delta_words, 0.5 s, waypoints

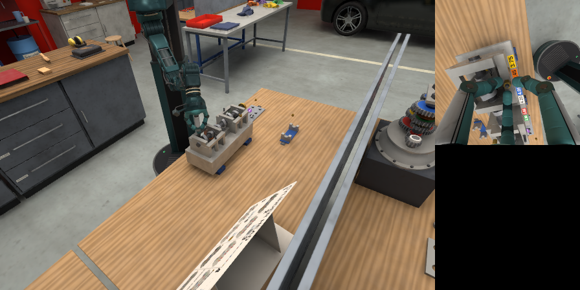R -122 615 845, 0 100 0, -15 0 99, 21, tips 0 -19 152, 16 9 152, -17 10 152. Base. Camera 799, -4 65 76, 100 6 0

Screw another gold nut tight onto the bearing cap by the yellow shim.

R left 1 down 3 ccw 5 close 13t500508500i494497500m506496500 B500500500
